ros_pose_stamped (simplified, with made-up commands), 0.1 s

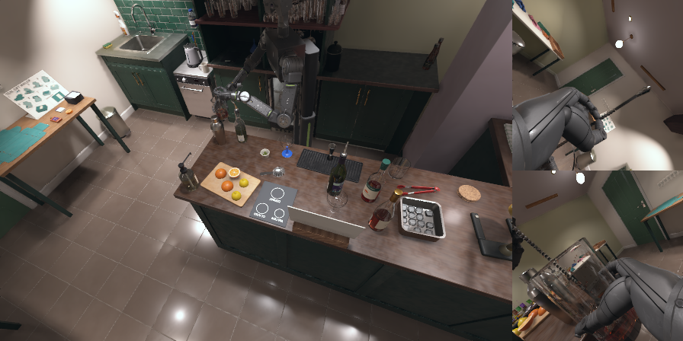R 522 -16 110, 10 98 -18, 100 -9 3, 81, tips 12 -9 103, 16 91 103, 2 90 106, -12 89 103, -23 88 85. L 515 1 281, 43 -87 23, -90 -44 4, 0, tips 15 -33 90, 16 -46 91, 5 -38 54, -9 -36 47, -18 -35 43. Base. Camera 537 1416 1141, -8 -61 -79, -96 26 -10
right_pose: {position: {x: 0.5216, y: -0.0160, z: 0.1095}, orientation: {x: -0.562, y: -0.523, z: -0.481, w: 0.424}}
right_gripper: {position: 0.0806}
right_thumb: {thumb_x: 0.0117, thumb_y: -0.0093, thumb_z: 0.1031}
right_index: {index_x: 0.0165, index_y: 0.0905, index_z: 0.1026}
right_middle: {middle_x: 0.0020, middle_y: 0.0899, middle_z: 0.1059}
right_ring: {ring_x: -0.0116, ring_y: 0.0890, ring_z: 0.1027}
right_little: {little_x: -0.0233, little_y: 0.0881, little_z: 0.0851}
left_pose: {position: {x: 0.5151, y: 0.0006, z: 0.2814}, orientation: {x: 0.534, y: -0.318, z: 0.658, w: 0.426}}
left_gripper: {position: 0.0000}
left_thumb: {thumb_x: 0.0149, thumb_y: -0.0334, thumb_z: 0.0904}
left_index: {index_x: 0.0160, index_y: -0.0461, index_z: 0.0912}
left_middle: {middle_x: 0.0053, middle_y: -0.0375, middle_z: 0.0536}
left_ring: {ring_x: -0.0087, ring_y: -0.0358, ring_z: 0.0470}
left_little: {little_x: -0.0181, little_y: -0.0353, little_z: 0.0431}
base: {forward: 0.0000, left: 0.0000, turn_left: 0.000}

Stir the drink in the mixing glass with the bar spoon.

right_pose: {position: {x: 0.5213, y: -0.0165, z: 0.1107}, orientation: {x: -0.561, y: -0.523, z: -0.481, w: 0.424}}
right_gripper: {position: 0.0718}
right_thumb: {thumb_x: 0.0127, thumb_y: 0.0265, thumb_z: 0.1028}
right_index: {index_x: 0.0167, index_y: 0.0636, index_z: 0.1066}
right_middle: {middle_x: 0.0040, middle_y: 0.0707, middle_z: 0.1071}
right_ring: {ring_x: -0.0103, ring_y: 0.0764, ring_z: 0.1049}
right_little: {little_x: -0.0231, little_y: 0.0881, little_z: 0.0850}
left_pose: {position: {x: 0.5414, y: -0.0074, z: 0.2824}, orientation: {x: 0.534, y: -0.318, z: 0.658, w: 0.425}}
left_gripper: {position: 0.0006}
left_thumb: {thumb_x: 0.0156, thumb_y: -0.0378, thumb_z: 0.0881}
left_index: {index_x: 0.0166, index_y: -0.0415, index_z: 0.0883}
left_middle: {middle_x: 0.0051, middle_y: -0.0373, middle_z: 0.0533}
left_ring: {ring_x: -0.0088, ring_y: -0.0359, ring_z: 0.0467}
left_little: {little_x: -0.0184, little_y: -0.0352, little_z: 0.0434}
